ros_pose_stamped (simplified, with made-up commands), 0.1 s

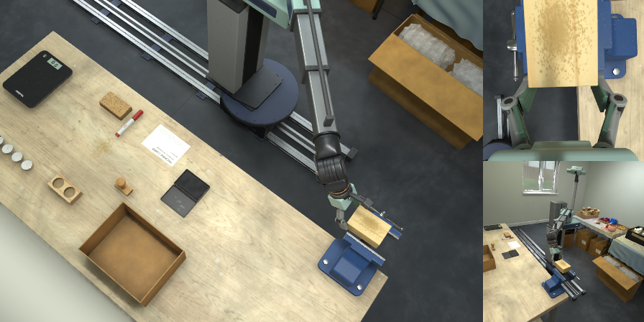R 776 -619 1032, 56 2 -83, 3 -100 0, 75. Camera 725 -1216 2418, -22 34 -91, 77 63 5
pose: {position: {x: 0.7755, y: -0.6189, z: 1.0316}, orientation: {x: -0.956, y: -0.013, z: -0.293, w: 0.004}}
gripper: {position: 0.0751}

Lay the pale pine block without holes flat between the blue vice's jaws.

pose: {position: {x: 0.7755, y: -0.6189, z: 1.0198}, orientation: {x: -0.957, y: -0.013, z: -0.289, w: 0.004}}
gripper: {position: 0.0655}
